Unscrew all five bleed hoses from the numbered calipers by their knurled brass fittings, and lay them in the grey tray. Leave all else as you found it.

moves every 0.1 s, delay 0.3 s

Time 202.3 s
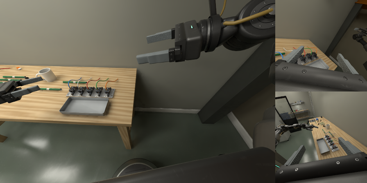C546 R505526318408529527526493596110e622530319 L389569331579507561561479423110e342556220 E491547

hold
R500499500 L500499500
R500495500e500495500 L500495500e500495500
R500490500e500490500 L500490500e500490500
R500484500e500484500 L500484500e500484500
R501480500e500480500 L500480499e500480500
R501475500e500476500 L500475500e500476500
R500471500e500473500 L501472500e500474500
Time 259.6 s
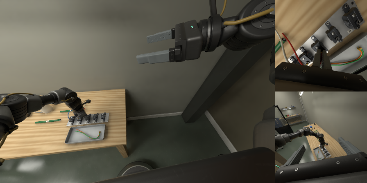C546 R505526318408529527526493596110e622530319 L392681344500600500574500432006e378575297 E491547

L500499500500434500500
L500499500500435500500
L500499500500434500500
L500499500500434500500
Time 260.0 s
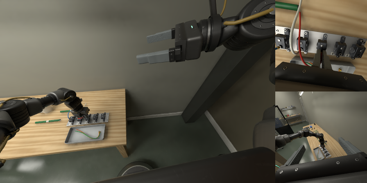C546 R505526318408529527526493596110e622530319 L392681344500600500599500513006e377580294 E491547

L500499500500434500500e501509497
L500499500500434500500
L500499500500434500500
L500499500500434500500
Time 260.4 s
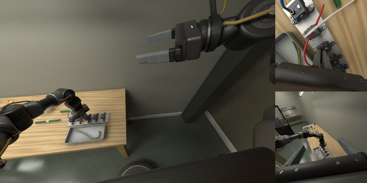C546 R505526318408529527526493596110e622530319 L392681344500600500554500584006e377585291 E491547

L500499500500434500500
L500499500500433500500e502508498
L500499500500434500500e501503500
L500499500500434500500e500499501
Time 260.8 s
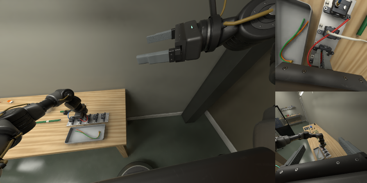C546 R505527318408529527526493596110e622530319 L392681344500600500472500596006e377589290 E491547

L500499500500434500500
L500499500500433500500e500499500
L500499500500433500500e500498501
L500499500500433500500e500498501
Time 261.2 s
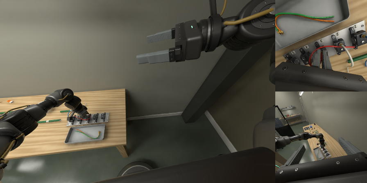C546 R505526318408529527526493596110e622530319 L392681344500600500409500540006e377591289 E491547

L500499500500435500500
L500499500500436500500
L500499500500445500500
L500499500500458500500
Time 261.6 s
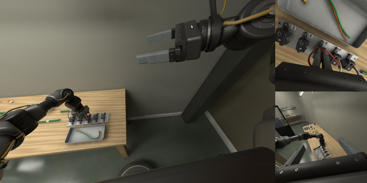C546 R505526318408529527526493596110e622530319 L392681344500600500410500456006e378591289 E491547

L500499500500477500500
L500499500500490500500
hold
hold
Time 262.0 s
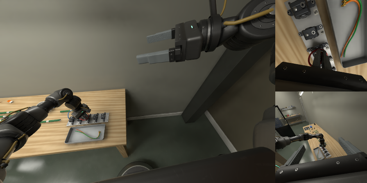C546 R505526318408529527526493596110e622530319 L392681344500600500462500408006e379594288 E491547

L500499500501500500524
hold
hold
hold
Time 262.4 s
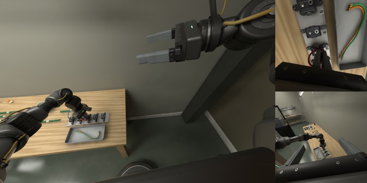C546 R505526318408529527526493596110e622530319 L392681344500600500470500405006e379594288 E491547

L500499500499502500500
L500496500499513500500
L500489500500527500500e494487502
L500476500501544500500e486471505
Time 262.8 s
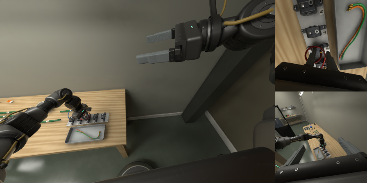C546 R505526318408529527526493596110e622530319 L392680344500600501470500405030e378594288 E491547

L500465500500557500500e482453508
L500466499499564500500e486451510
L500474498499567500500e491459509
L500486499499567500500e496473505
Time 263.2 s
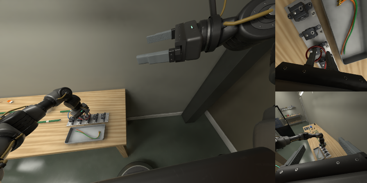C546 R505527318408529527526493596110e622530319 L392677344500600501442500418030e376590289 E491547

L501495499500567500500e498482504
L501499499500568500500
L502500499500568500500
L502499499500567500500
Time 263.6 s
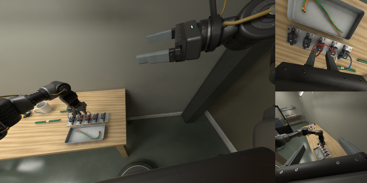C546 R505526318408529527526493596110e621530319 L392666344500600500401500489030e372574292 E491547

L503500498499567500500
L503499499500567500500
L504500498500567500500
L503500498500568500500
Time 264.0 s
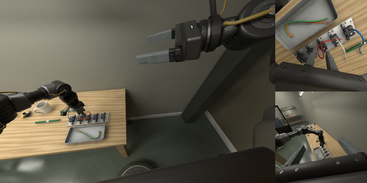C546 R505526318408529527526493596110e622530319 L392666343500600500429500570030e372570293 E491547

L503500498500568500500
L502499499500567500500e504486506
L502500499500567500500
L502500499500567500500
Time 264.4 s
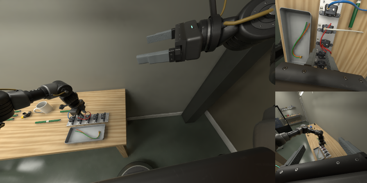C546 R505526318408529527526493596110e622530319 L394666343500600500509500600030e373566294 E491547

L501500499500567500500
L501499499500568500500
L500500499500568500500e502494502
L500500500500568500500e501498501
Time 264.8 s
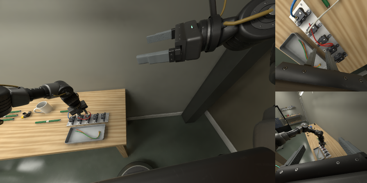C546 R505526318408529527526493596110e622530319 L394666342500600500582500557030e374561297 E491547

L500500500500566499500e499501499
L500500500500566499500e500499500
L500501500500567500500e500500499
L500507500500568500500e502506501
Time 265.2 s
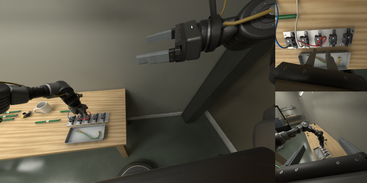C546 R505526318408529527526493596110e622530319 L394666342500600500596500472030e375558298 E491547

L500513500500567500500e505505503
L499521500500566500500
L498526501500563500500
L495527503500550500500
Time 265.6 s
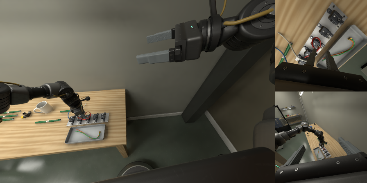C546 R505526318408529527526493596110e622530319 L394667342500600500539500408030e375559298 E491547

L493525504500533500500
L493516504501516500500
L495510502
hold
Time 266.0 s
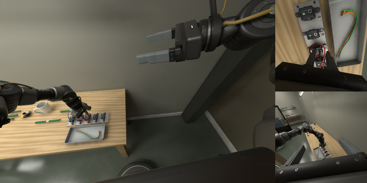C546 R505526318408529527526493596110e622530319 L394676342500600500462500408030e380562301 E491547

L499501500
hold
hold
hold
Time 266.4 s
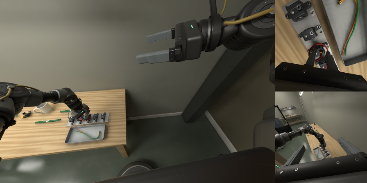C546 R505526318408529527526493596110e622530319 L392680344500600500449500414030e382565302 E491547

L500500500500500500470
hold
hold
hold
L500500500
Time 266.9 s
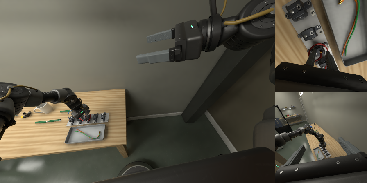C546 R505526318408529527526493596110e622530319 L392680344500600500449500414025e382565302 E491547

hold
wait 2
L500500500500487500500
L500500500499473500500
L500500500499455500500
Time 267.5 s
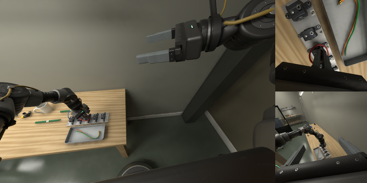C546 R505526318408529527526493596110e622530319 L392680344500600500449500414007e382565302 E491547

L500500500500443500500
L500500500500434500500
L500500500500433500500
L500500500500433500500
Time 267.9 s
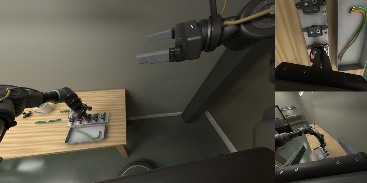C546 R505526318408529527526493596110e622530319 L392680344500600499487499401007e381567301 E491547

L500500500500433500500
L500500500500432501500
L500500500500433501500
L500500500500433500500
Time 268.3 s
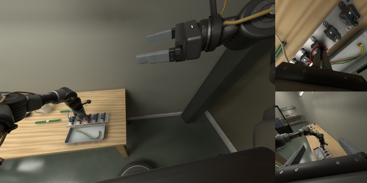C546 R505526318408529527526493596110e622530319 L392680344500600499568499426007e378572298 E491547

L500500500500433500500
L500500500500433500500
L500499500500433501500e499509494
L500499500500432501500
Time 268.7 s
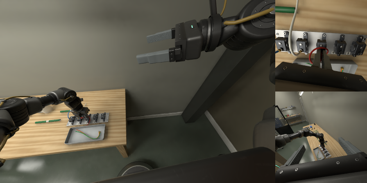C546 R505526318408529527526493596110e622530319 L392680344500600499600500505007e377578295 E491547

L500499500500432501500
L500499500500433500500
L500499500500433500500
L500499500500433500500
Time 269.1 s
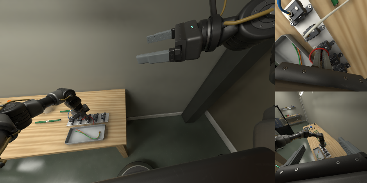C546 R505526318408529527526493596110e622530319 L392680344500600500559500581007e377582293 E491547

L500499500500433500500
L500499500500433500500
L500499500500433500500e502507498
L500499500500433500500e501502500
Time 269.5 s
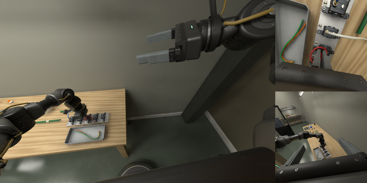C546 R505526318408529527526493596110e622530319 L392680344500600500475500597007e377587291 E491547

L500499500500432500500e500499501
L500499500500433500500e500500502
L500499500500433500500e500500502
L500499500500432500500e500499501
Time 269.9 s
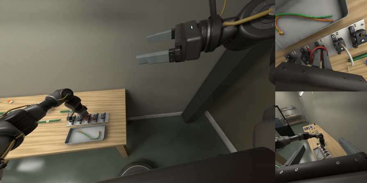C546 R505527318408529527526493596110e622531319 L392681344500600500410500543007e377591289 E491547

L500499500500433500500
L500499500500433500500e502504501
L500498500500437500500
L500497500500451500500
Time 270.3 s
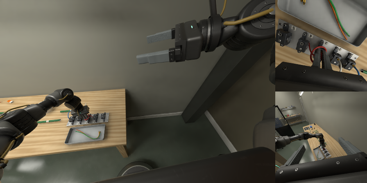C546 R505527318408529527526493596110e622530319 L392680344500600500410500457007e377590289 E491547

L500496500500468500500
L500498500500485500500
hold
hold
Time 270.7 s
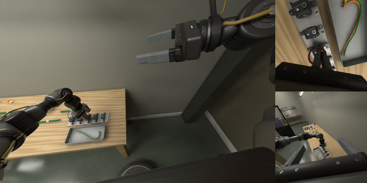C546 R505526318408529527526493596110e622530319 L391679344500600500462500407007e378592289 E491547

hold
L500498500500506500500
L500495500500514500500
L500489500500530500500
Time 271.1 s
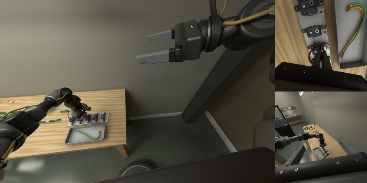C546 R505526318408529527526493596110e622530319 L392679344500600500470500405007e378593288 E491547

L500481500500544500500e491476506
L500470500500555500500e486457509
L500459500500558500500e484443510
L500451499499560500500e486439508
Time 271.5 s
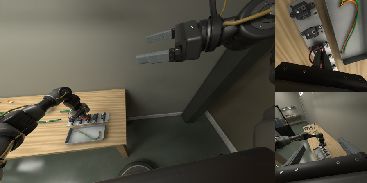C546 R505526318408529527526493596110e622530319 L392677344500600500447500415007e377591289 E491547

L500446499499560500500e490439508
L500446499499560500500e494438506
L499450499499560500500e496445504
L499459498499561500500e497457500
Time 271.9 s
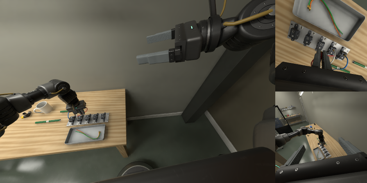C546 R505527318408529527526493596110e622530319 L392661344500600501403500476007e371573291 E491547

L499470496499560500500e496469497
L498481493500561499500e495478494
L496489490501561499500e490483489
L494497486504561498500e483493481
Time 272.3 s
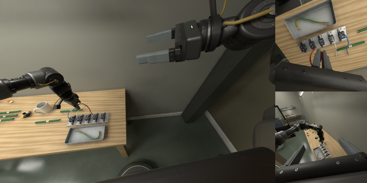C546 R505526318408529527526493596110e621530319 L391644343500600500415500552007e369552293 E491547

L493499483506560496500
L492500479510560494500
L492499476514561493500
L491500474519559492500
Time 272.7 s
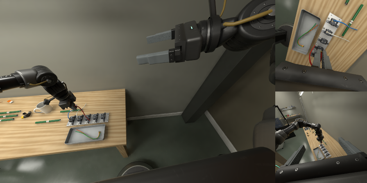C546 R505527318408529527526493596110e621531318 L390640339502600502477498597007e366546289 E491547

L491500473523559492500
L490500473528558493500e468510430
L491499474532556495500
L492500476535555498500
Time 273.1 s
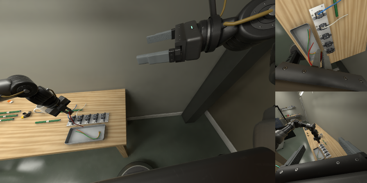C546 R505527318408529527526493596110e622531319 L387640330517597514551479583007e354546272 E491547

L493499479537553501500
L494500483537551506500
L495500486538549510500
L497500491536546514500
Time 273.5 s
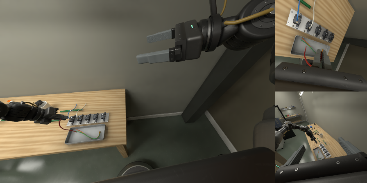C546 R505526318408529527526493596110e622530319 L384640321539586532588455514007e344551247 E491547

L497500494533542516500
L499500496525531514500
L499500498516520509500
L501500499507509504500
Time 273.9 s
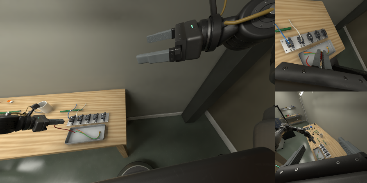C546 R505526318408529527526493596110e622530319 L382640316552575541578478442007e342555233 E491547

L500500500
L500500500500501501500
hold
hold
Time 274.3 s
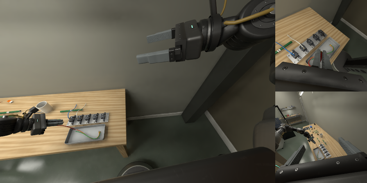C546 R505526318408529527526493596110e622530319 L382640315554572543563499422007e342555231 E491547

hold
hold
hold
L501502500501500500500
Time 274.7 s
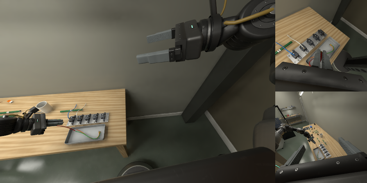C546 R505526318408529527526493596110e622530319 L382640315554573542562500422007e341555231 E491547

L502505500
L504514500
L508523500
L519534501
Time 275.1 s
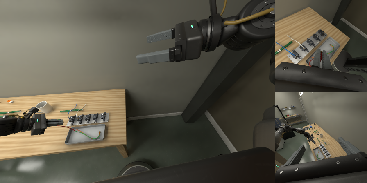C546 R505526318408529527526493596110e622530319 L382640315554573543562500422007e342555231 E491547

L531542502e505520527
L546546504
L557548505500499501500
L565549505
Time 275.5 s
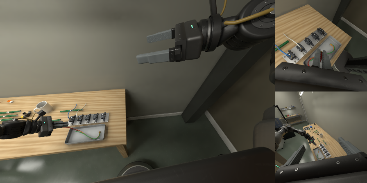C546 R505526318408529527526493596110e622530319 L386650316554573543562500421007e342558235 E491547

L566549505499500501500
L560548504
L550545504e526539537
L535540502
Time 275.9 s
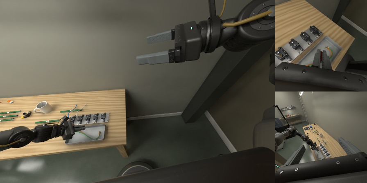C546 R505527318408529527526493596110e622531319 L408669318553573543562500422007e346569250 E491547

L522531501
L511520500
L505511500
L501504500
